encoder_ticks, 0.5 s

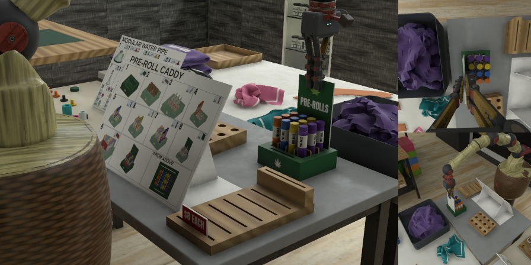R joints -10 48 13 55 0 64 -93, 798 130 217, 0 0 -100, -98 -22 0, 3. Torso joints 330. Base. Camera -61 -1024 598, 39 85 -35, 91 -42 0
1940,2592,2197,2674,2050,2775,986,3,330,0,0,2048

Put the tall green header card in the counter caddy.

1939,2595,2200,2675,2049,2767,987,18,330,0,0,2048
